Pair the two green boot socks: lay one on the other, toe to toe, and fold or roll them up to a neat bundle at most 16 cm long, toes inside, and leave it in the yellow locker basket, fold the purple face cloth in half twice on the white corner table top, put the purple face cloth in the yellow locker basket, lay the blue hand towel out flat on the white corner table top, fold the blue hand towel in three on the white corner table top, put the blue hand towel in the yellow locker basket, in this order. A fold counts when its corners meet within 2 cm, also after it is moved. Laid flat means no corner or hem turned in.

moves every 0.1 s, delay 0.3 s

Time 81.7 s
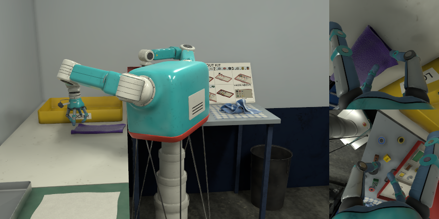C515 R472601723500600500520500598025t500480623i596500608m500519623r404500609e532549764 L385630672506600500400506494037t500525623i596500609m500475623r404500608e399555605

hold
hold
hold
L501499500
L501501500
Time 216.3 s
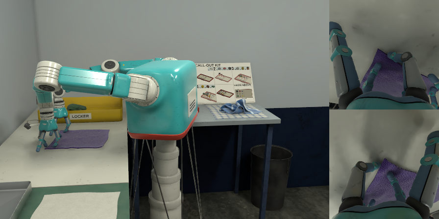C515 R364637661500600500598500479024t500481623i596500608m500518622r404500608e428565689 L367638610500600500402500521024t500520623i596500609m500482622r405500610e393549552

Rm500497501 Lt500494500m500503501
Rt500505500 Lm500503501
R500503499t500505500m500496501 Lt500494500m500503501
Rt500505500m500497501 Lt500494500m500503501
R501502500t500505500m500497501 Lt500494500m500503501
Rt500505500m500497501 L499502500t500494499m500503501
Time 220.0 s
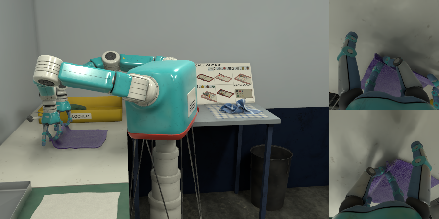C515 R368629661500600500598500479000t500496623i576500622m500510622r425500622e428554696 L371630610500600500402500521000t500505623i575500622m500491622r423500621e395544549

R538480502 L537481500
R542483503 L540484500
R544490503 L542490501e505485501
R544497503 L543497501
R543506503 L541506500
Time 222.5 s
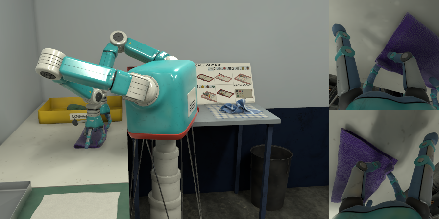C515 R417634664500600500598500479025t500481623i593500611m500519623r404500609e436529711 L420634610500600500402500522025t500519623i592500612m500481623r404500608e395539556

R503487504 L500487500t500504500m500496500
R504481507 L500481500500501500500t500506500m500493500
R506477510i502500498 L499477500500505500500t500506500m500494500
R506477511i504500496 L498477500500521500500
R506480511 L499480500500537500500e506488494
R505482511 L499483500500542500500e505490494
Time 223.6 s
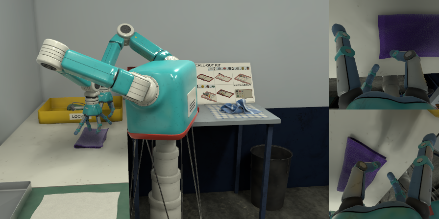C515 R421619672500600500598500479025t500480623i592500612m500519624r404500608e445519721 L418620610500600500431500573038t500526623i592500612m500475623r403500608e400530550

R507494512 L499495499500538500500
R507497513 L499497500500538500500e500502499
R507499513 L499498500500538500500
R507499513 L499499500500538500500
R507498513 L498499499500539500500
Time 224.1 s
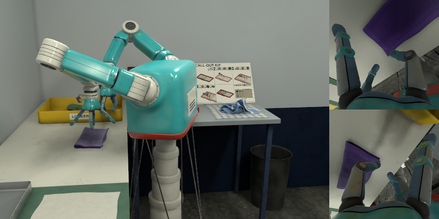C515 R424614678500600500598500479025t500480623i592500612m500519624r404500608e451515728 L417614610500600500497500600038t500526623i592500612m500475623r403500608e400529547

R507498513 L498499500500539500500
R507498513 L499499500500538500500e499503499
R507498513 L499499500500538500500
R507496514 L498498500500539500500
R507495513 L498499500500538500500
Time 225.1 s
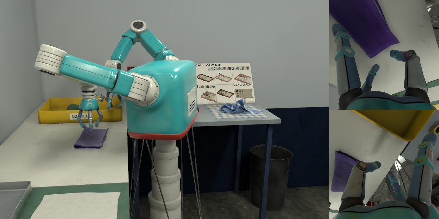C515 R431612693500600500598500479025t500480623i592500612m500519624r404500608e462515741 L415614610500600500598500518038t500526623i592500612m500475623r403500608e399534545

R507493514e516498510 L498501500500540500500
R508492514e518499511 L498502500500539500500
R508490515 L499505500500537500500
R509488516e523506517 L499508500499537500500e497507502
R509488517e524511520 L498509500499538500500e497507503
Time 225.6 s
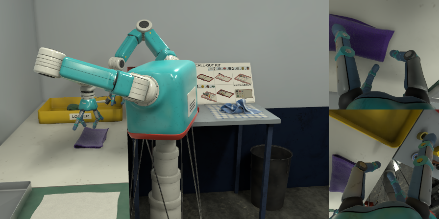C515 R434609700500600500598500479025t500480623i592500612m500519624r404500608e471514747 L414615610500600501585500448038t500526623i592500612m500475623r403500608e398536544

R509489517 L498509500500537500500e497508500
R508489515 L498509500500534500500e497508500
R506490511 L499506499500526500500e498506500
R504494507 L500503500500517500500e499503500
R502496504 L500501500500508500500
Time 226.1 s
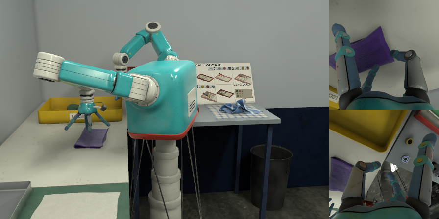C515 R439604709500600500598500479025t500480623i592500612m500519624r404500608e483517756 L413619610500600500532500405038t500526623i592500612m500475623r403500608e397540544

hold
L500499500500500500500
hold
L501499500
L503503500501500500500
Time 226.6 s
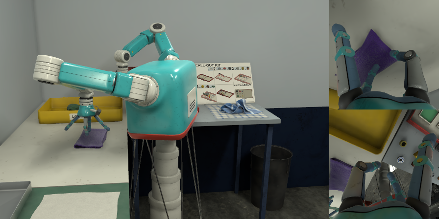C515 R440601713500600500598500479025t500480623i592500612m500519624r404500608e488518758 L412622610500600500504500400038t500526623i592500612m500475623r403500608e396542544

L504508501503500500500
L505516503504500500500
L507521504505500500500
L506522503
L503519501
L501514500
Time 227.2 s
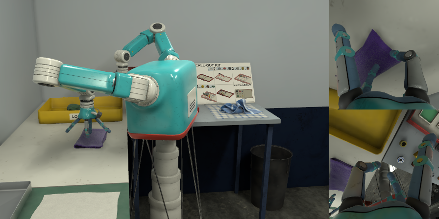C515 R440601713500600500598500479025t500480623i592500612m500519624r404500608e488518758 L413626611500600504504504400038t500526623i592500612m500475623r403500608e396545544

L501508500
hold
hold
hold
L500500500
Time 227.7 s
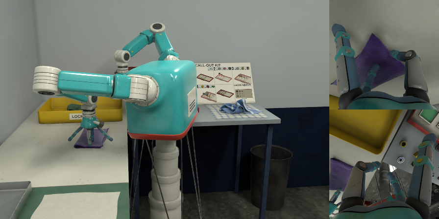C515 R440601713500600500598500479025t500480623i592500612m500519624r404500608e488518758 L415635612500600506504506400038t500526623i592500612m500475623r403500608e394552546

L500501500
L501502500
L501502500
L501503500
L501503500
L501503500
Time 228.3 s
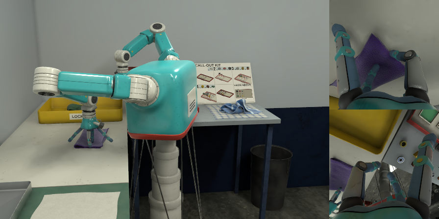C515 R440601713500600500598500479025t500480623i592500612m500519624r404500608e488518758 L414636612500600506504506400038t500526623i592500612m500475623r403500608e394553546

L501503500
hold
L500502499m500498501
Lt500496501m500503501
L501502499
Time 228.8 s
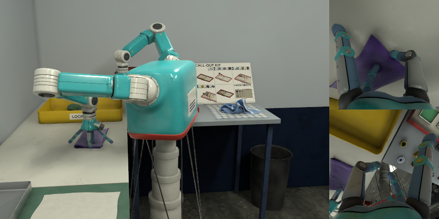C515 R440601713500600500598500479025t500480623i592500612m500519624r404500608e488518758 L415638612500600507504507400036t500525623i592500612m500475623r403500608e394554546

Lt500496500m500504500
Lt500495500m500505500
Lt500495500
L500503499m500504500
Lt500496500m500504500
Lt500496500m500499500
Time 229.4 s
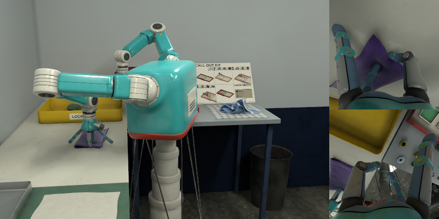C515 R440601713500600500598500479025t500480623i592500612m500519624r404500608e488518758 L415638613500600507504507400029t500520623i592500612m500478623r403500608e394554546

Lt500496500
Lt500496501
Lt500496500m500498501
Lt500496500m500497501
Lt500495500
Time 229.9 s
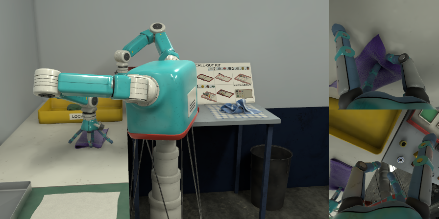C515 R440601713500600500598500479025t500480623i592500612m500519624r404500608e488518758 L414638613500600507504507400020t500513623i592500612m500480622r403500608e394555546

L501503499t500495500
Lt500495500m500497502
Lt500494500
L500502499t500494500m500497502
Lt500494499
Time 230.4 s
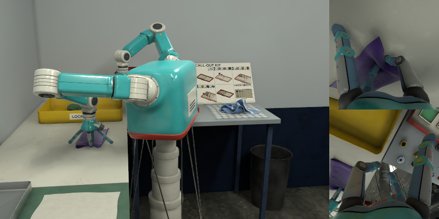C515 R440601713500600500598500479025t500480623i592500612m500519624r404500608e488518758 L414638613500600507504507400015t500507623i592500612m500479621r403500608e394555546

Lt500487492i503500498m500515495r502500502
Lt500477481i501500500m500531482r505500504
Lt500471472i497500502m500540470
L501502499t500473474i494500504m500538471r505500504
Li494500504m500536473r505500504
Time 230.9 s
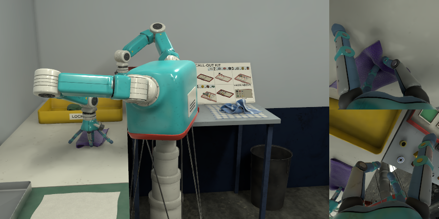C515 R440601713500600500598500479025t500480623i592500612m500519624r404500608e488518758 L414638612500600507504507400011t500502624i593500612m500478622r404500608e394555546

Lt500475476i497500502m500536474r505500504
Lr506500504
Li501500499r506500504
Lr506500504
L501498500r506500503
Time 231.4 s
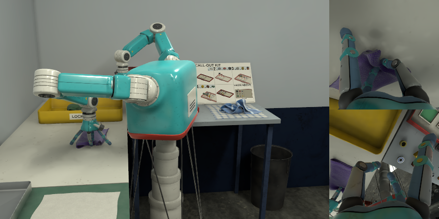C515 R440601713500600500598500479025t500480623i592500612m500519624r404500608e488518758 L414638613500600507504507400004t500499621i584500618m500481620r411500614e394555546

L501493501499500500500r506500503
L501486504497500500500
L501479508496500500500r505500502
L500478509496500500500r504500502
L500482506496500500500
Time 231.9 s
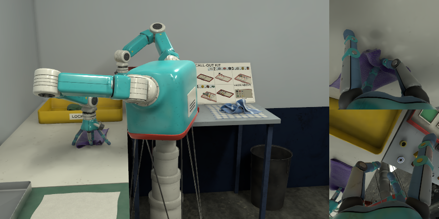C515 R440601713500600500598500479025t500480623i592500612m500519624r404500608e488518758 L414637613500600507504507400003t500499621i581500620m500482620r420500619e394554546

L500489503
hold
hold
hold
hold
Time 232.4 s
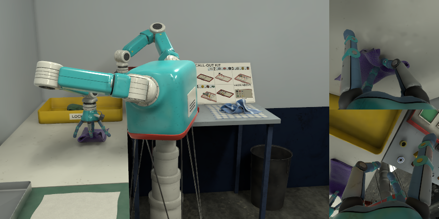C515 R440601713500600500598500479025t500480623i592500612m500519624r404500608e488518758 L414629616500600500504500400003t500499621i581500620m500482620r424500622e394548552

L501495505
L500490512
L499485524
L499481533
L499482540500501500500
L500486542e503494539
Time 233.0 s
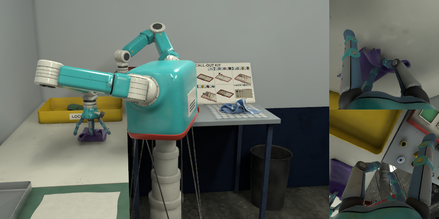C515 R440601713500600500598500479025t500480623i592500612m500519624r404500608e488518758 L414626619500600500504500400003t500499621i581500620m500482620r425500622e394547554

L499494544500501501500
L499503543500502501500
L499512539
L499518533
L500520525
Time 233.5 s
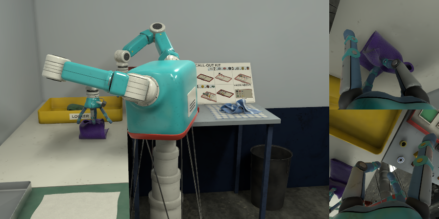C515 R440601713500600500598500479025t500480623i592500612m500519624r404500608e488518758 L413620642500600500502500400003t500499621i581500620m500482620r425500622e394545572

L500518517
L500513511
L500508506
L501503502
hold
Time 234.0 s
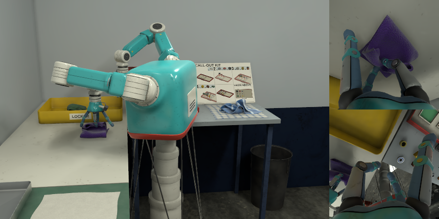C515 R440601713500600500598500479025t500480623i592500612m500519624r404500608e488518758 L413630656500600500501500400003t500499621i581500620m500482620r425500622e397553588

hold
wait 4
L501499502m500534475
L501499503t500475477
L501498503t500483485m500529483r495500497
L500498503t500501496i508500494m500515496r486500492
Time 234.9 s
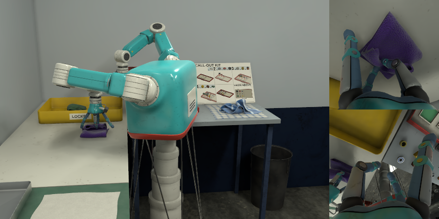C515 R440601713500600500598500479025t500480623i592500612m500519624r404500608e488518758 L412632657500600500501500400003t500499621i581500620m500482620r425500622e397555590

L500498504t500514501i513500491m500504502r485500492
L501499504t500517501m500499503r488500492
L501499503t500516501m500495503r490500493
L501498503r493500494
L501498503i503500497m500494500
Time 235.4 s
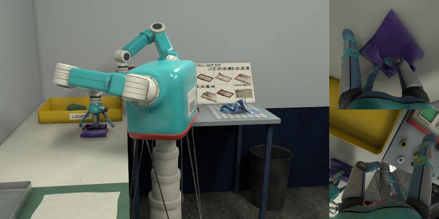C515 R440601713500600500598500479025t500480623i592500612m500519624r404500608e488518758 L412631659500600500501500400008t500507622i584500618m500485621r414500616e398555591

L501498503i503500497
L500499503t500503500i503500497m500495500
L500499503i505500495m500496500
L501499502
hold
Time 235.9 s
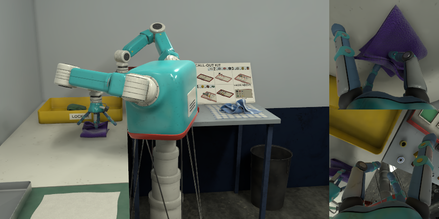C515 R440601713500600500598500479025t500480623i592500612m500519624r404500608e488518758 L413631661500600500501500400029t500522623i592500612m500479623r404500609e398556593

Li503500497
Li503500497
hold
hold
R500499498 L500493498
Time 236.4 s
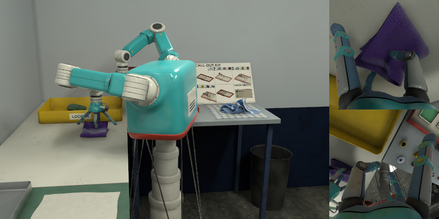C515 R440601713500600500598500479025t500480623i592500612m500519624r404500608e488518758 L412631662500600500501500400036t500525623i593500612m500475623r404500608e399556594

R498500494500499500500t500496500m500504499 L500487494t500496500m500504500
R495501487500496500500t500488500m500513499 L499483486501499499500t500495500m500505500
R492503481500490500500t500488500m500513500 L498482476500496499500t500495500
R487507473500478500500t500491500 L497486466500489500500t500493497i503500497m500511496r501500501
R484510466499467500500 L496491458500484500500t500499500i504500497m500502500r499500500e492484463
R483511462499462500500 L496491453500482500500t500493497i503500498m500511495r502500502e493484456
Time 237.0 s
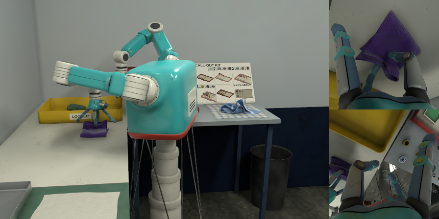C515 R439602709500600500599500483038t500474623i592500612m500525623r404500608e485517756 L412626658501600501503501400029t500521623i592500612m500478623r404500608e398553590

R482511460499460501500 L496487450500482500500t500503501i504500497m500497501r500500501e495486451
R481511458499461501500 L496483449500482500500t500502501m500497501e499485449
R481511457499462500500 L496480448500482500500m500494503r499500499e504482447
R481511458499462500500 L496479449499482500500
R481511458499462501500 L495478448499482499500r499500499
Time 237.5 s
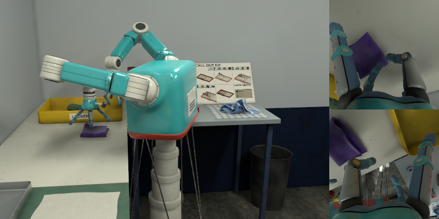C515 R429608690500600500589500545051t500467623i592500612m500532623r404500608e464518745 L410620634500600501532501405018t500517622i595500610m500486621r405500610e394545569

R480511458499462501500 L495478448500483499500i502500498
R480510457499463501500e472518464 L496478447500483500500
R480511456499466501500e475518463 L496478447499484500500
R482510459499470501500 L496479450499486500500
R486508469500478501500 L497484462499490500500
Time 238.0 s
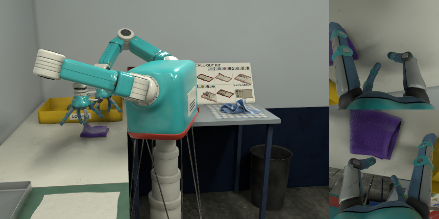C515 R418615667501600500538500593051t500467623i592500612m500532623r404500608e444526727 L407609606500600501561501421025t500519623i595500610m500481623r404500609e400537538

R491505480500485501500 L498490475500494500500
R496502491 L499494488500497500500
R499499497499498500500
hold
hold
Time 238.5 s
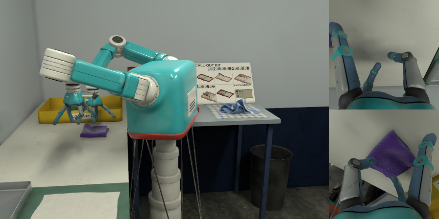C515 R410620650500600501496499600051t500467623i592500612m500532623r404500608e434534711 L405602585500600501576501435025t500519623i595500610m500481623r404500608e414534515

R501498502500507500500t500504500m500496500 L501499500
R502497504501516500500t500505500m500495500
R503496507501528500500m500495500
R504495509501539500500t500505500m500495500
R504495511501546500500t500505500m500495500e507484502
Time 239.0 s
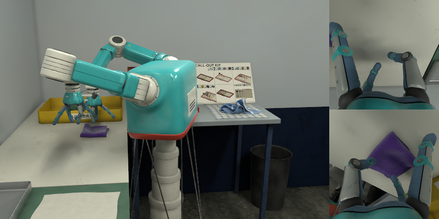C515 R410620650500600500503500600048t500469623i592500612m500531623r404500608e434535711 L405601585500600501576500435025t500519623i595500610m500481623r404500608e415534514

R504494512501549500500t500503499m500494498e508482501
R505494512501550500500t500513495i502500498m500481492r502500502e509483502
R504494512501549500500t500504499i504500497m500493498r500500501e509484502 Le501497501
R504495512501549499500t500510496i502500499m500486494r502500502e509484500
R504495512501549499500t500494503i504500496m500509504r499500499
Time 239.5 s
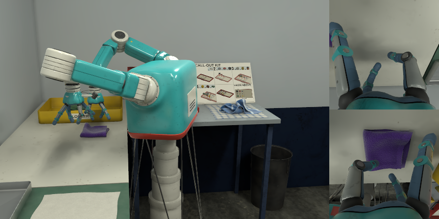C515 R412617656500600501572500569033t500476623i592500612m500523622r404500608e437528712 L405601585500600501576500435025t500519623i595500610m500481623r404500608e415534514

R503498512501550500500
R502500513501550500500r497500497
R502502513501550500500r498500498
R502503512501549500500i501500499
R501503512500549500500
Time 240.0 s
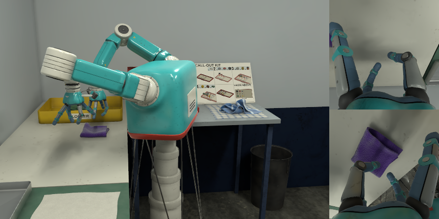C515 R413616662500600500599500484028t500478623i595500610m500520622r406500611e442519712 L405601585500600501576500435025t500519623i595500610m500481623r404500609e415533514

R501503513500549500500r498500498
R502502513501547499500
R502502511501544499500r498500498
R501501508501533500500r498500498
R501501505500522500500r496500496
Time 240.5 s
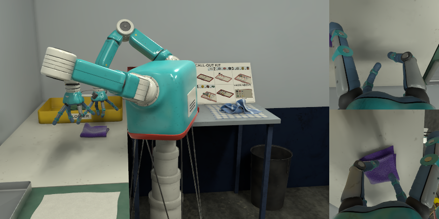C515 R414618669500600500548499412033t500477623i596500608m500523623r408500612e445514709 L405601585500600501576500435025t500519623i595500610m500481623r404500609e415533514

R501500503500511500500
hold
hold
hold
R501503498497500500500
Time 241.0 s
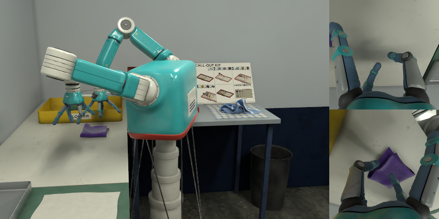C515 R414619673501600499505499400033t500477623i596500608m500523623r408500612e447510706 L405601585500600501576500435025t500519623i595500610m500481623r404500609e415533514

R501509498493500500500
R501517498488500500500
R502522497485500500500
R501523497489500500500
R501520498
R501514499
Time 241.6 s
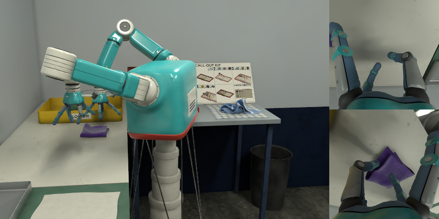C515 R414624672501599490505490401033t500477623i596500608m500523623r408500612e445514711 L405601585500600501576500435025t500519623i595500610m500481623r404500608e415533514

R501508499
R501503500
hold
hold
hold
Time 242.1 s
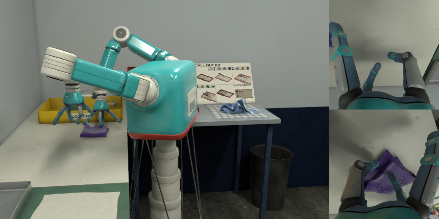C515 R415633671501598480505480402033t500477623i596500608m500523623r408500612e441522714 L405601585500600501576500435025t500519623i595500610m500481623r404500608e415533514

R501500500
hold
R501501499
R500501499
R500501500
R501501500
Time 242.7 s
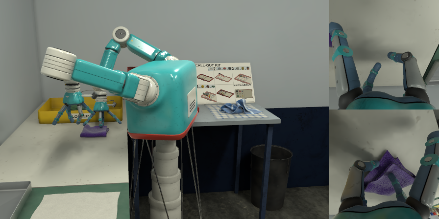C515 R415634671501598480505480402033t500477623i596500608m500523623r408500612e440523714 L405601585500600501576500435025t500519623i595500610m500481623r404500609e415533514

hold
R501500499t500504500m500496500
R501501499t500505500
Rt500505500m500496500
R500501500t500505500m500495500
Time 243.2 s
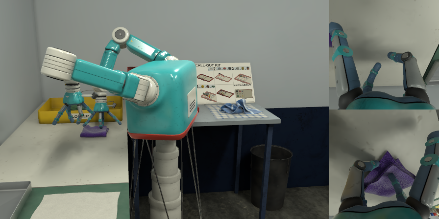C515 R415635671501598480505480402033t500477623i596500608m500523623r408500612e440523713 L405601585500600501576500435025t500519623i595500610m500481623r404500608e415533514

R500501500t500505500m500495500
R501501499t500505500m500495500
R501501499t500505500m500494500
Rt500506500m500494500
Rt500506499m500494499
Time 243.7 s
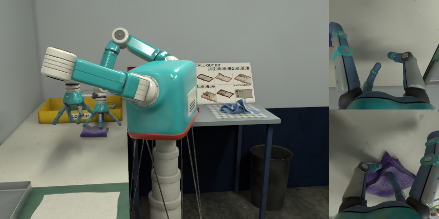C515 R414636670501598480505480402021t500484623i596500608m500518623r408500612e439524713 L405601585500600501576500435025t500519623i595500610m500481623r404500609e415533514

Rt500506499m500498499
R501501501t500506499
Rt500505500
Rt500505500
Rt500506499
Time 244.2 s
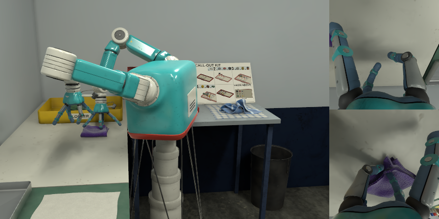C515 R414636670501598480505480402012t500491623i596500608m500517624r408500612e439524713 L405601585500600501576500435025t500519623i595500610m500481623r404500609e415533514

Rt500507499
Rt500505499
Rt500513491i499500501m500479489r497500498
Rt500524481i497500502m500464475r499500500
Rt500529472i495500504m500457462r503500502
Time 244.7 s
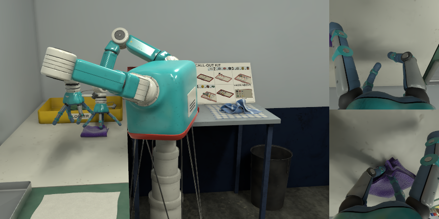C515 R414636670501598480505480402008t500496624i596500608m500518624r408500612e439524713 L405601585500600501576500435025t500519623i595500610m500481623r404500608e415533514

Rt500527474i495500504m500459464r506500505
Rt500527475i495500504r506500504
Ri495500504m500460465r503500502
Ri494500504r502500502
Ri494500504r505500503
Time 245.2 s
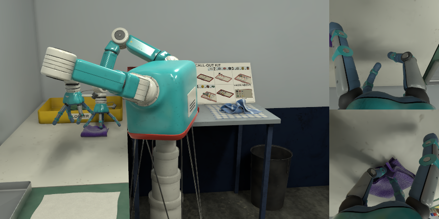C515 R415636670501598480505480402002t500500622i591500612m500515622r412500615e439524713 L405601585500600501576500435025t500519623i595500610m500481623r404500608e415533514

Ri494500503r504500503
R501497499502500500500i495500503r501500501
R501493497504500500500i495500503
R501487494506500501500
R501482492508500501500i496500502
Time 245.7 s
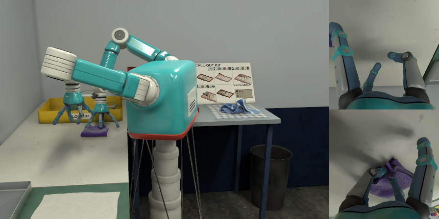C515 R415636670501598480505480402002t500500622i583500617m500515622r418500620e439524713 L405601585500600501576500435025t500519623i595500610m500481623r404500609e415533514

R501480491510500500500i496500502
R501481491510500500500i496500502
R501485494507500500500
R501489496505500500500
hold
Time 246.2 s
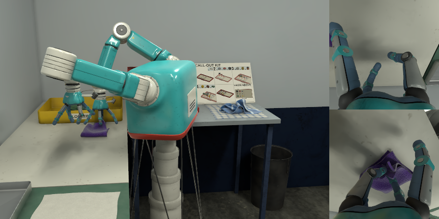C515 R415629667500600494505494400001t500499622i578500620m500514622r416500618e442517702 L405601585500600501576500435025t500519623i595500610m500481623r404500609e415533514

hold
hold
hold
R501496497
R501492492
R501486487
